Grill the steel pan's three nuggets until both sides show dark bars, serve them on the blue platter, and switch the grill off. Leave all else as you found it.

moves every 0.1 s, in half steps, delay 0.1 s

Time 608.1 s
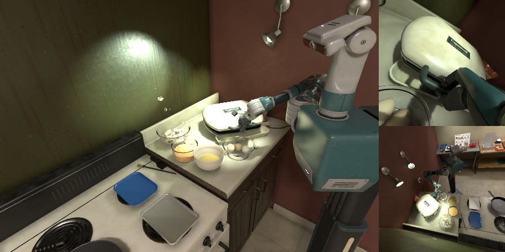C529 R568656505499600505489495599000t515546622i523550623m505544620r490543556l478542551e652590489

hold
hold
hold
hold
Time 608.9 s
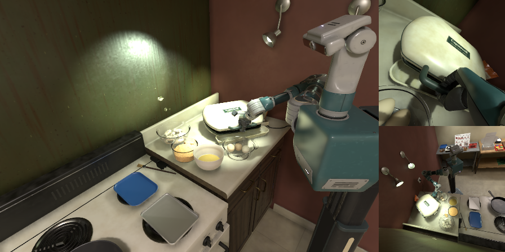C529 R568656505499600505489495599000t515546622i523550623m505544620r490543556l478542551e652590489

hold
hold
hold
hold
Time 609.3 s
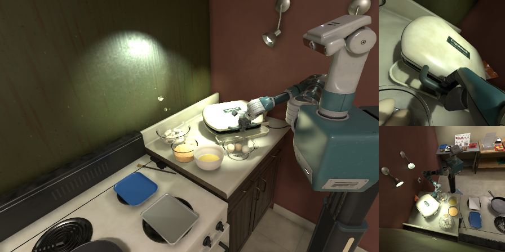C529 R568656505499600505489495599000t515546622i523550623m505544620r490543556l478542551e652590489

hold
hold
hold
hold
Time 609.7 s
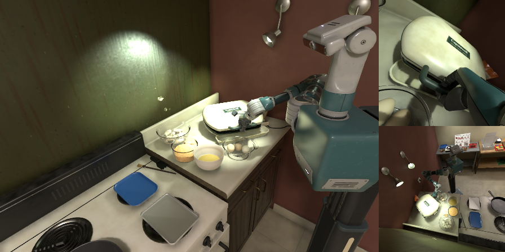C529 R568656505499600505489495599000t515546622i523550623m505544620r490543556l478542551e652590489

hold
hold
hold
hold
